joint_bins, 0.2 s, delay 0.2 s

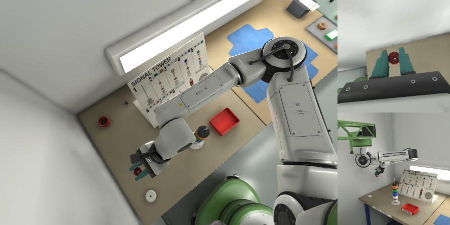R joints 51 92 -107 127 -92 30 -8, 666 205 252, 12 70 -71, 99 -17 0, 26. Torso joints 471. Base. Camera 602 138 860, 22 -25 -94, -70 -72 2

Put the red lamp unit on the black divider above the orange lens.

128 122 125 127 122 129 128 57 141 128 128 128
